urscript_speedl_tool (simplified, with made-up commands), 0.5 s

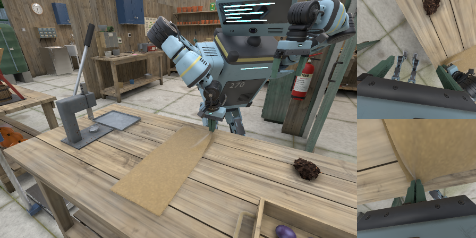R 163 428 750, 9 98 16, -87 0 50, 2. L 431 153 706, 0 100 0, -96 0 -27, 110. Camera 464, 0 45 89, 100 1 0

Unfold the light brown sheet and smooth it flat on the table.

right: speedl(in_tool([-0.019, 0.118, -0.106, -0.02, -0.10, 0.00]), a=5)
right: rq_move(253)
left: speedl(in_tool([0.000, 0.000, 0.000, 0.00, 0.00, 0.00]), a=5)
left: rq_move(0)
